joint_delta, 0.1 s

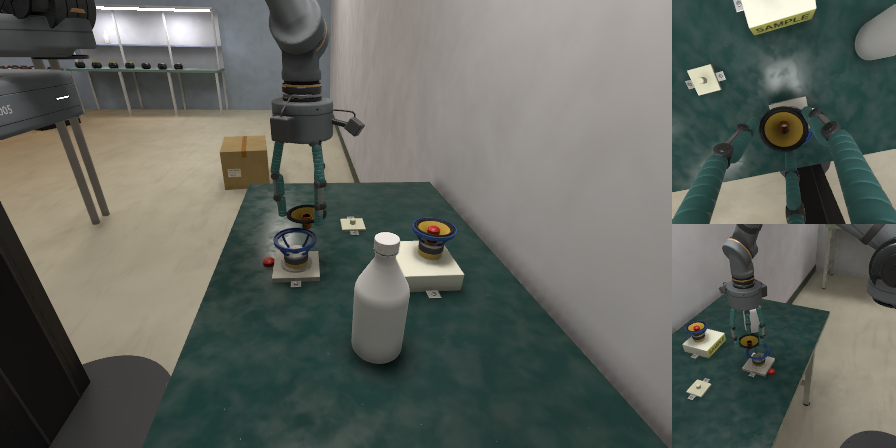R joints -28 36 51 100 -8 33 135, 586 16 127, 1 0 -100, 48 -88 1, 75. Torso joints 793. Base. Camera 591 -562 404, 8 88 -47, 100 -8 2

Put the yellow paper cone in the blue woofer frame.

R495526515538507446500498
